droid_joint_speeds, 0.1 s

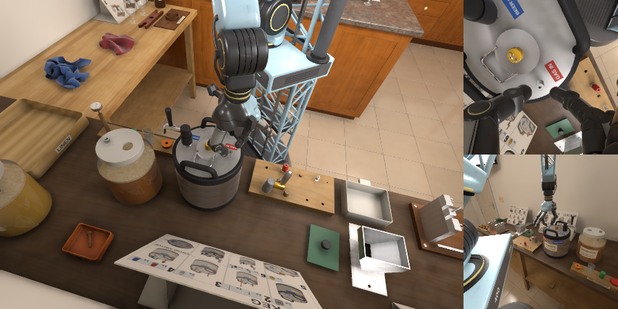R joints -8 31 51 117 -33 46 -112, 431 422 250, 0 1 -100, -98 -18 -1, 27, tips 0 -26 175, 30 116 164, 0 24 178, -30 116 164. Torso joints 559. Base. Camera 665 782 763, -34 -51 -79, -88 47 7

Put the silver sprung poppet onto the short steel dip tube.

[-0.14, -0.12, 0.09, 0.07, 0.12, 0.04, 0.21, 0.82, 0.000, 0.000, 0.000, 0.000, 0.007, -0.010, 0.000, 0.000, 0.000, 0.000, 0.011, -0.005, -0.001, 0.000, 0.000, 0.00]
